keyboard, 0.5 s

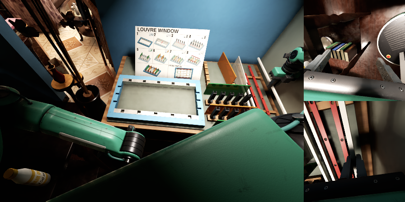R 676 626 527, 0 100 0, 99 0 -10, 10. L -161 622 124, -48 87 -3, 82 44 -36, 110. Base. Head -24 56. Camera 712, 0 83 56, 100 0 0

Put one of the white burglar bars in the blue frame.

R> a9 r34 s2 q2 x9
